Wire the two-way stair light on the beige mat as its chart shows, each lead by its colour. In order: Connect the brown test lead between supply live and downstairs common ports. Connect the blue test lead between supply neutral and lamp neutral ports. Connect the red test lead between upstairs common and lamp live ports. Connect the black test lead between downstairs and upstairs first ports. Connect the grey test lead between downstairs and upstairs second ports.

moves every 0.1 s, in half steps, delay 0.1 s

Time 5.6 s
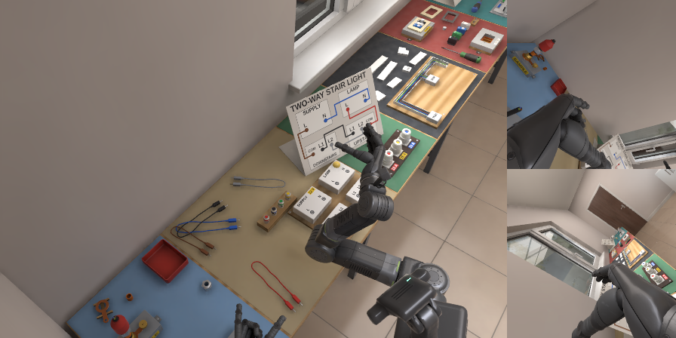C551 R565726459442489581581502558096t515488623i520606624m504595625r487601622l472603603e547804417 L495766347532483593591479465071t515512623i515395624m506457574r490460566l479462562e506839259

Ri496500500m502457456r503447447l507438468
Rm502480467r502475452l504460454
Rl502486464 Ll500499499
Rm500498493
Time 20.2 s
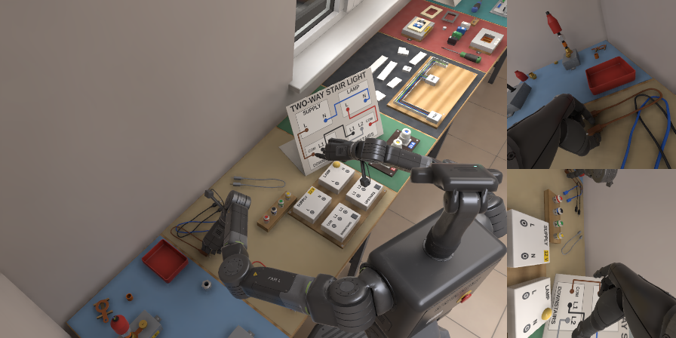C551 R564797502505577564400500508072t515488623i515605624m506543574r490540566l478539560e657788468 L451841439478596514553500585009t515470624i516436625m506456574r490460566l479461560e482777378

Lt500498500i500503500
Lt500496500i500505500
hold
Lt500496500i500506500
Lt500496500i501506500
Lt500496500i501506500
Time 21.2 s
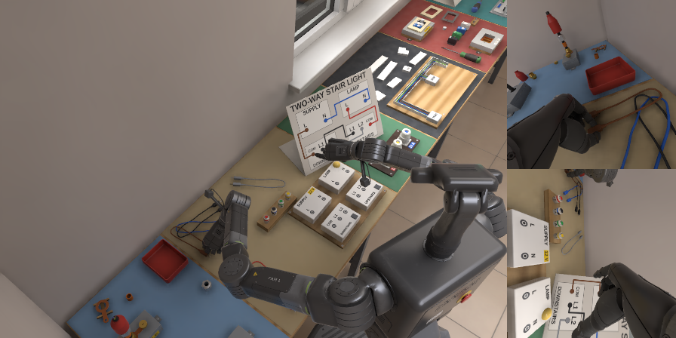C551 R564797503505577564400500508072t515488623i515605624m506543574r490540566l478539560e657788468 L451841439478596514553500585002t515467624i516443626m506456574r490460566l478461559e482777378

L503498497m500500497r500500497
L506486495m500500497r500500497l501500497
L512474493500504500500t501485495i501514494m500500497e488486490
L526466491500522500500t501491497i500509497m500500497r500500497e477480470
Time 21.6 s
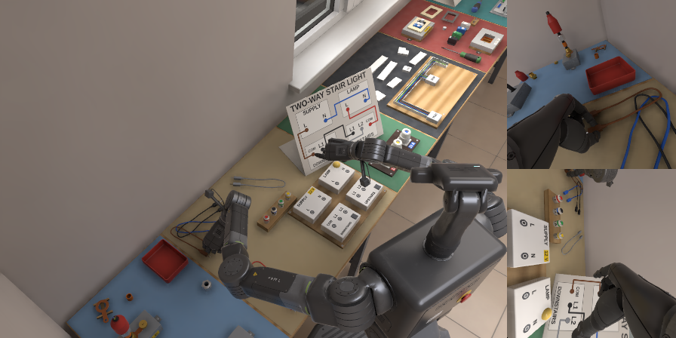C551 R564797503505577564400500508072t515488623i515605624m506543574r490540566l478539560e657788468 L451841439478597514553500585000t515465624i517444625m506456570r490460563l479461556e482777378

L537468488500540500500t501492498i500507498m500500497r500500497l500500498
L544474486500552500500t502492498m500500497l500500498
L542482485500556500500t502490497i502510496m500500497r500499497l500499498
L538488486500556500500t502489496i502512495m500500497
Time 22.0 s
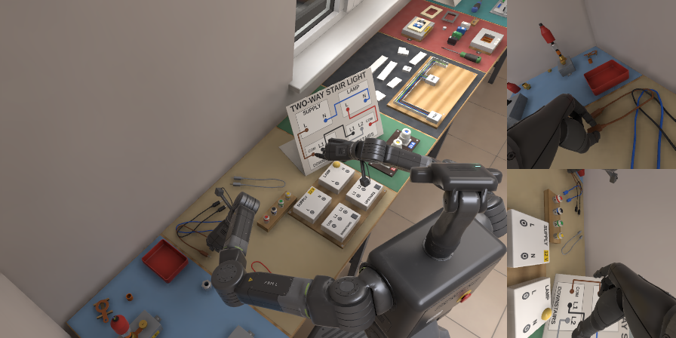C551 R564797502505577564400500508072t515488623i515605624m506543574r490540566l478539560e657788468 L457835437481597518570500571001t515466624i516443626m506456567r490460559l479461553e477774370

L535492487500556500500t501492498i501508497l500499499
L533494487500556500500m500499498r500499499l500499499
L533496487500558500500e482478449
L533496489500556500500r499499499l500499499
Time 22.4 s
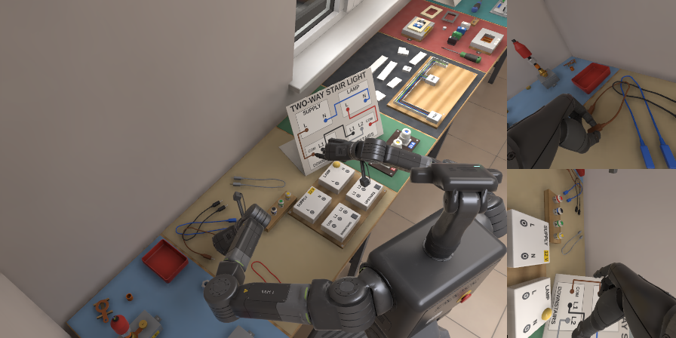C551 R564797503505577564400500508072t515488623i515605624m506543574r490540566l478539560e657788468 L464834435489597524592500540001t516466624i516444625m506456564r490459557l479459552e473772359

L531496488500556500500
L531498488500556500500
L531500488500558500500
L533502489500556500500
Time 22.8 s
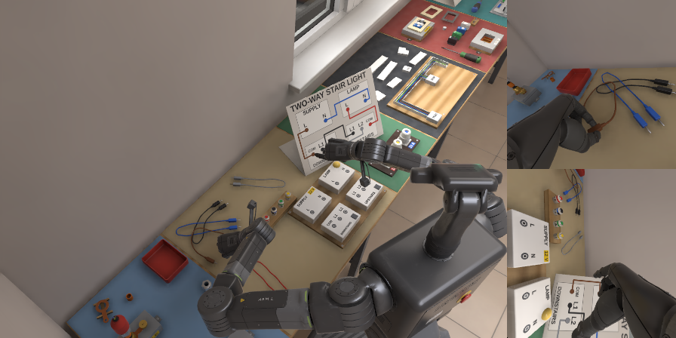C551 R564797502505577564400500508072t515488623i515605624m506543574r490540566l478539560e657788468 L470833433499597526600500503002t516466624i516443625m506455563r490458556l478458551e470768349

L533502487501556498500
L533504487501556498500e495476453
L534506485500556500500e497476455
L534512483502556501500r500499500e499480460
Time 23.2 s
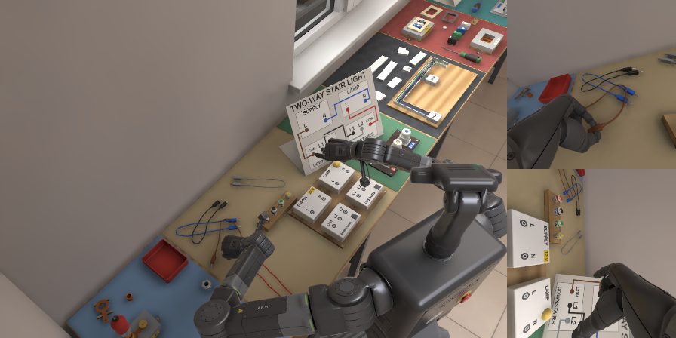C551 R564797502505577564400500508072t515488623i515605624m506543574r490540566l478539560e657788468 L477835430509597524594500465002t516466624i516443625m506455563r490458556l478458551e469764339

L535518479500552500500t500492497
L527524481500538500500
L515526484500524500500
L505522489
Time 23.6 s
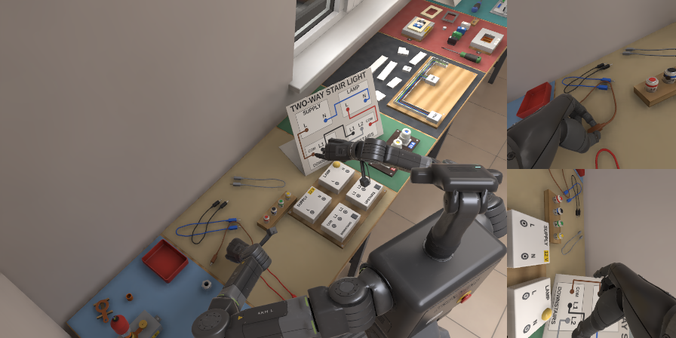C551 R564797502505577564400500508072t515488623i515605624m506543574r490540566l478539560e657788468 L483838427516597520577500436001t516466624i516443625m506455563r490458556l478458551e469761333

L502514494
hold
Lt500491497
Lt500489497i502511497
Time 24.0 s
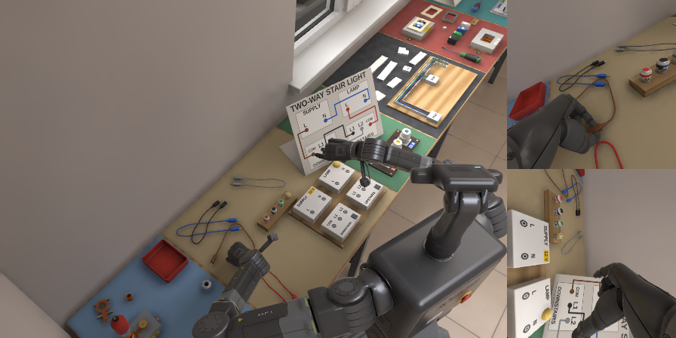C551 R564797502505576564400500508072t515488623i515605624m506543574r490540566l478539560e657788468 L484841426517597519574500433001t516466624i516443625m506455563r490458557l478458551e469762332

Lt500487497i502512496r500499499
Lt500486496i502514495
Lt501484495i503515494
Rt500504501i500491501 Lt501490497i502510497
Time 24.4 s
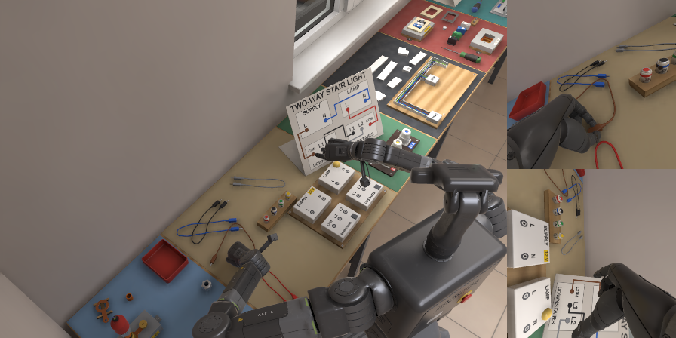C551 R564797502505576564400500508072t515488623i515605624m506543574r490540566l478539560e657788468 L484841426517597519574500433001t516465624i516444626m506455563r490457556l478458551e469762332

Rt500510501i500485501 Lt500499500i500502500
Rt500511501i500484501 Lt500501500i499499500
Rt500513500i500486500 Lt500502500i499498500
Rt500512500i500486500 Lt500502500
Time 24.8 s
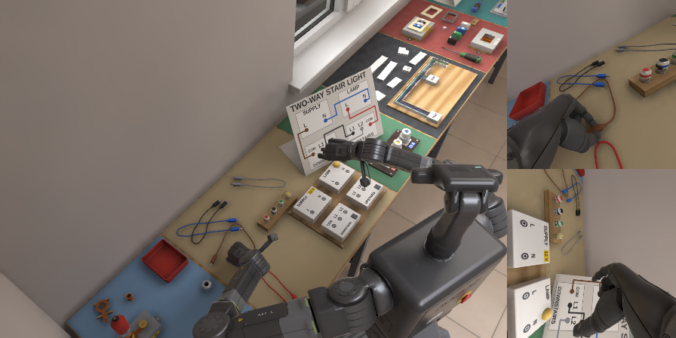C551 R564797502505576564400500508056t515496624i515591625m506543574r490540566l478539560e657788468 L484841426517597519574500433002t516467625i516443626m506455563r490457556l478458551e469762332

Rt500513500i500487500 Lt500503500i500497500
Rt500513500i500487500 Lt500506500i499492500m500501503r500501502l500501502
Rt500512500i500488500 Lt499507500i499491499m500502504r500502506l500501503
Rt500510500i500489500 Lt499507500i499491499m500501508r500501504l501502506
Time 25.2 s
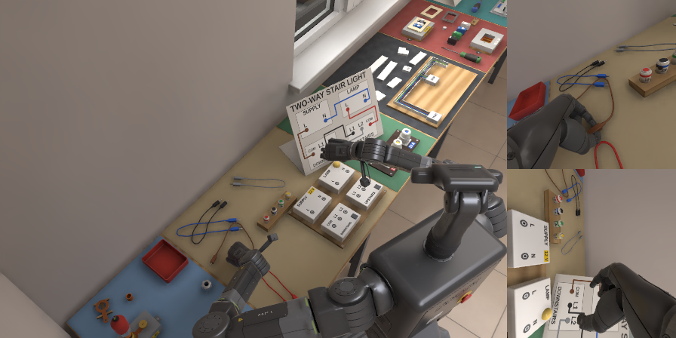C551 R564797502505576564400500508034t515511624i515575625m506543574r490540566l478539560e657788468 L484841426517597519574500433005t516468624i516441626m506455564r490457556l478459551e469762332

Rt500509500i500496500 Lt499506500i499493499r500502506l500500504
Rt500509500i500496500 Lt498503500i499497500m500500507r500501506l501501506
Rt500501500 Lt499498500i500502500r500501505
Rt501513497i502483496m500500499r500500498l501500498 Lt500490498i502510498m499500500r500500501l501501501
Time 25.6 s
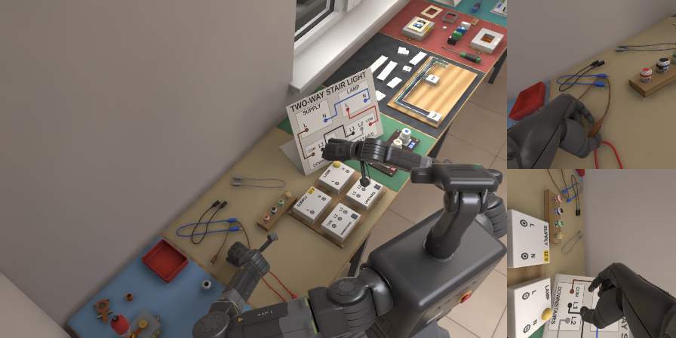C551 R564797502505577564400500508017t515523624i516567625m506543574r490540566l478539560e657788468 L483841426517597519574500433013t516472623i515432624m506457572r490460563l478460557e469762332

Rt500502500i500499500m500500501r500500499l501500500 Lt501483496i503516496m500500497r500500497l501500497
Rt500503500i499502500m500500501 Lt501483496i502515496r500500497l501500497
Rt500501500i499502500 Lt501491498i501508498m500500497r500500497l501500497
Rt501517495i502484494m500500497r500501498l500500498 L502488501t500495499i500505499m500500497r500500497l500500498
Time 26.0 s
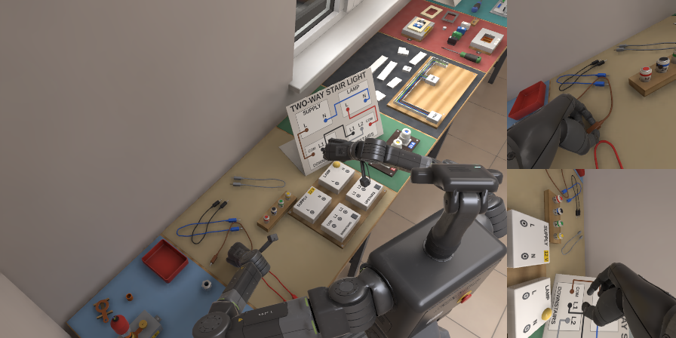C551 R564797502505576564400500508009t515528624i516561625m506543574r490540565l479539559e657788468 L484842425517597519574500433000t516464622i517440623m506457571r490460563l479461557e469762332

Rt499500500i500502500m500500499r500500501l499500500 L501462498500502500500t501494498i501506498m500500497l500500498
Rt500508498i501495499m500500498r500500499l500500499 L506432502496512505500t500497500i500503500m500500497r500500497l500500498
Rt499492503i498512504m500500502r500500501l500500501 L516410509490532514500t500501501i499499501m500500497r500499497l500499498
Rt500495502m500500501r500500501 L530404519484550520500t500502501m500499498r500499498
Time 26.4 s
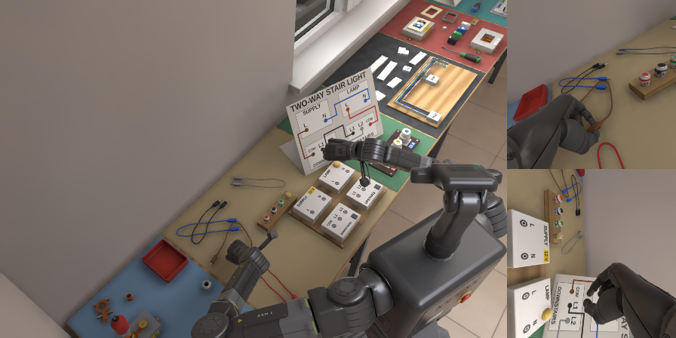C551 R564797502505577564400500508001t515534623i516557623m506544573r490540565l478539559e657788468 L484835425517597518572500431000t515464623i516440624m506457567r490460560l479461554e469759330

L535408523482560526500t501499500i500501500m500499500r500498500l500499500
L537420523483562528500t500498500i500502500r500499501
L537426523486562531500t500498500m500500502l500500502e492468533
R494500492498500501500 L537432522488564532500t499499500i500501500m500500502r500500502
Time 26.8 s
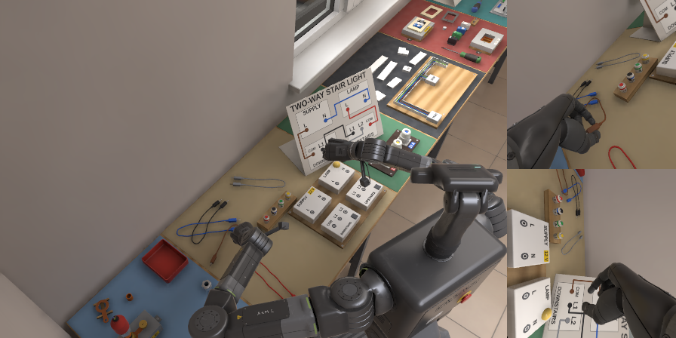C551 R564797502505576564400500508009t515530624i515563625m506544574r490540566l478539559e657788468 L489819429505600503543501410003t516465624i516438625m506456566r490458559l479460553e468753333

R476506474493504504500 L536434519492564533500i500502500m500500503r500501502l500501502
R452514452483508508500 L535438517496564534500t499500500m500500503r500501502
R423522429471514512500 L535438517502564536500i500501500m500500503r500501502l501500502
R406526416462518516500 L535440515504564535500l501500502
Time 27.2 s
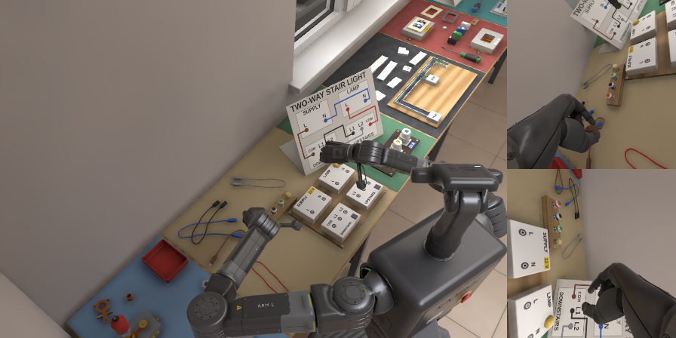C551 R559799498505580560401498511009t515530625i515564625m506544574r490540566l478539559e652790467 L495806433483599500502500400002t515465624i515439625m507456569r490459561l478460555e467748339

R403530411454520520500 L535440515507562533500t500506500i500496500m500501504r500500504l501501504
R408528416449522523500 L535440515511562533500r500500502l500501503e498474499
R411528419447524524500e422528460 L537436515514562531500m500500502r500500502
R415528421447524524500e434518468 L539432516517564528500m500499501r500500501
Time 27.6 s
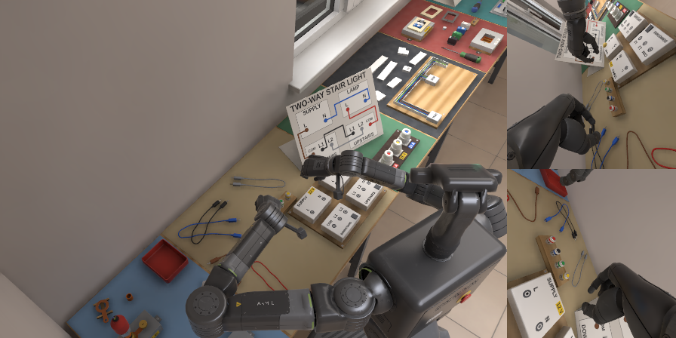C551 R541805481500594534404491525009t515530625i515564625m506544574r490540566l478539559e633797461 L500794436464592516461500408006t515468624i516437625m507457573r490460565l479461559e466744341

R417530421447524524500e446514470 L540426518519562527500
R416530423447524524500e453514467 L538426520520558523500
R416532423447524524500e453520455 L534434518518544516500
R417534421449524524500 L525450514514530510500
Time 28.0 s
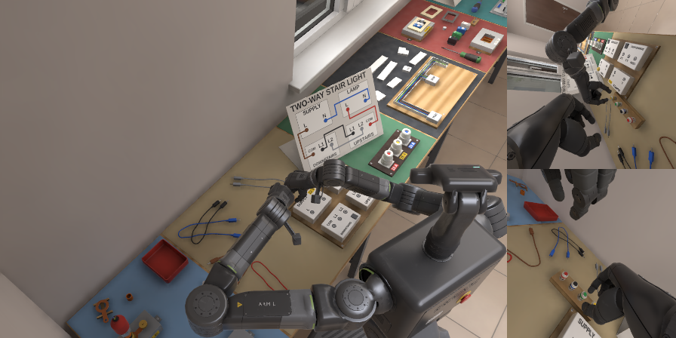C551 R523811465488599500411490544009t515530625i515564625m506544574r490540566l478539559e621800454 L508780441460581542427500431009t515470624i516435625m507456574r490460566l479461560e467739340

R416540419449522523500e453532432 L515474506507516506500
R412544416452522521500e460516453
R411552413456520520500e466496480
R418556417466516517500e468486495
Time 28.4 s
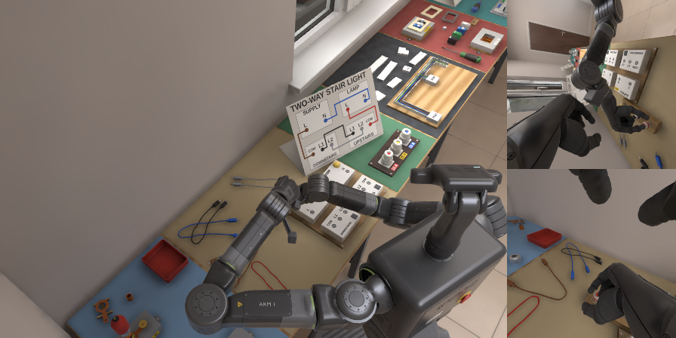C551 R505819448472591470420495560009t515530625i515564625m506544574r490540566l478539559e612805443 L511774443463576553418500443009t515470624i516435625m507456574r490460566l479461560e467737340

R436556435478510512500e471482500 L504498501
R459546456e477484501
R483526480e489490503
hold
